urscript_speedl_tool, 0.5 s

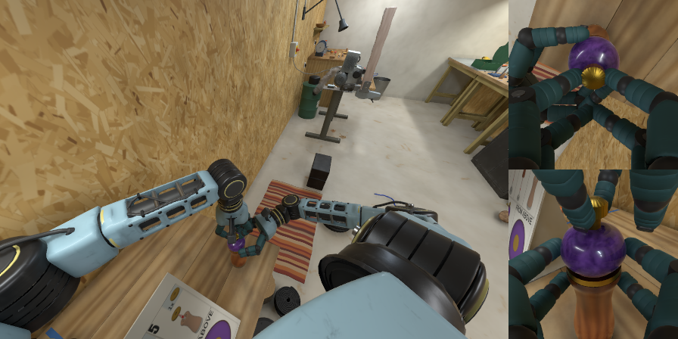R -50 535 231, -84 13 -53, -53 0 85, 49, tips 19 -32 131, 19 33 131, -19 30 131, -19 -30 131. L -57 480 247, 1 100 0, -100 1 -10, 14, tips 19 15 130, 19 -15 130, -19 -5 127, -19 5 127. Base. Camera 664, 0 68 73, 100 0 0

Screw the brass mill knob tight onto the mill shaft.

speedl(in_tool([0.000, 0.000, 0.000, 0.00, 0.00, 0.00]), a=5) # right
rq_move(177) # right
set_thumb([0.000, 0.000, 0.000]) # right
set_index([0.000, 0.000, 0.000]) # right
set_middle([0.000, 0.000, 0.000]) # right
set_ring([0.000, 0.002, -0.001]) # right
speedl(in_tool([0.016, -0.031, 0.002, 0.00, 0.01, 1.97]), a=5) # left
rq_move(255) # left
set_thumb([-0.001, 0.002, 0.002]) # left
set_index([0.000, -0.002, 0.001]) # left
set_middle([0.000, -0.002, 0.002]) # left
set_ring([0.000, 0.000, 0.000]) # left
set_base([0.000, 0.000, 0.000])
